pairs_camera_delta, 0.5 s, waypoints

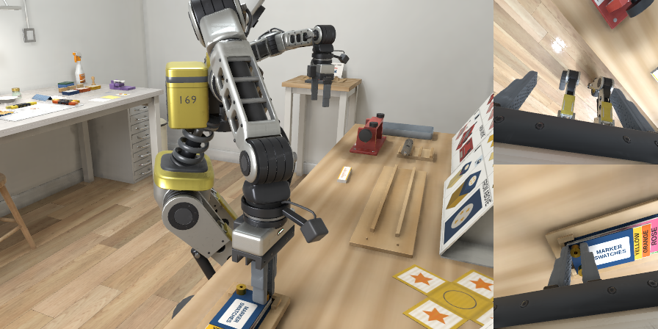R 26 191 657, -1 95 32, -49 28 -83, 15. L 245 -217 1448, -1 94 33, 16 32 -93, 110. Base. Camera 435, 1 -94 -33

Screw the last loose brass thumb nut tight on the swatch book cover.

R: position x=+0 y=+0 z=+0 rotation rx=+0.0 ry=+0.2 rz=+0.1 grip=+15 | L: position x=+0 y=+0 z=+0
